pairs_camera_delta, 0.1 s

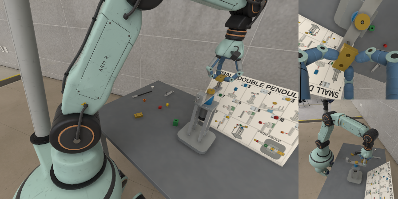R 282 -85 558, -6 83 56, -69 -44 57, 28, tips 0 -26 133, 17 11 131, -17 11 131. Base. Camera 529, 4 -83 -56

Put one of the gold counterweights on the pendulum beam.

position x=-1 y=+2 z=+1 grip=-16 thumb thumb_x=+0 thumb_y=+8 thumb_z=-4 index index_x=-5 index_y=-4 index_z=-4 middle middle_x=+5 middle_y=-4 middle_z=-4 | base forward=+0 left=+0 turn_left=+0.0
